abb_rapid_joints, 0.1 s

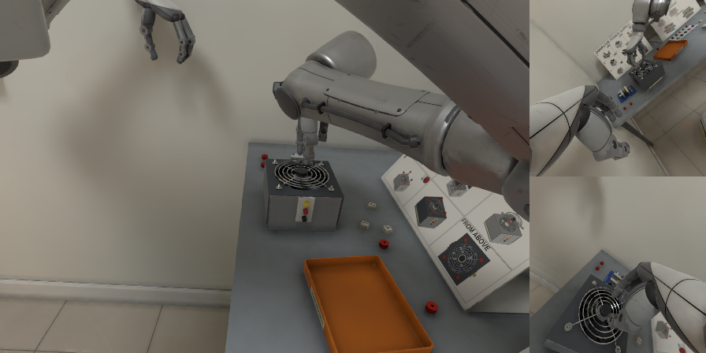R joints 31 53 -63 123 25 -54 42, 535 -140 142, 4 2 -100, 78 62 5, 30, tips 15 27 134, 25 73 135, 7 73 135, -11 44 71. L joints 15 39 -4 133 65 -94 -9, 502 257 270, 0 0 -100, -56 83 0, 49, tips 13 -18 134, 25 -84 135, 6 -84 135, -11 -84 131. Torso joints 849. Base. Camera -1 -447 438, 69 52 -50, 63 -77 7
T_ROB_R: MoveAbsJ [31.5,53.1,-63.1,123.2,24.7,-53.6,42.3], vmax, fine, tool0;
T_ROB_R: g_MoveTo 29.7;
T_ROB_R: Set_thumb [14.8,27.5,133.9];
T_ROB_R: Set_index [25.2,73.3,135.4];
T_ROB_R: Set_middle [7.0,73.5,135.4];
T_ROB_R: Set_ring [-10.7,43.7,71.0];
T_ROB_L: MoveAbsJ [14.7,39.4,-4.1,133.3,65.0,-94.2,-9.3], vmax, fine, tool0;
T_ROB_L: g_MoveTo 49.2;
T_ROB_L: Set_thumb [13.3,-18.5,134.0];
T_ROB_L: Set_index [24.8,-83.9,135.5];
T_ROB_L: Set_middle [6.4,-83.8,135.2];
T_ROB_L: Set_ring [-11.3,-84.4,131.3];
Set_torso [848.5];
Set_base [0.0,0.0,0.0];

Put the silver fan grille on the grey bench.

T_ROB_R: MoveAbsJ [32.0,52.4,-63.3,122.8,25.1,-53.7,41.8], vmax, fine, tool0;
T_ROB_R: Set_thumb [14.8,26.8,134.0];
T_ROB_R: Set_ring [-10.7,43.5,70.5];
T_ROB_L: MoveAbsJ [14.6,39.4,-4.1,133.3,64.9,-94.1,-9.3], vmax, fine, tool0;
T_ROB_L: g_MoveTo 49.4;
T_ROB_L: Set_thumb [13.1,-18.2,134.0];
T_ROB_L: Set_index [24.7,-83.9,135.2];
T_ROB_L: Set_middle [6.8,-83.8,135.3];
T_ROB_L: Set_ring [-11.3,-83.9,131.3];
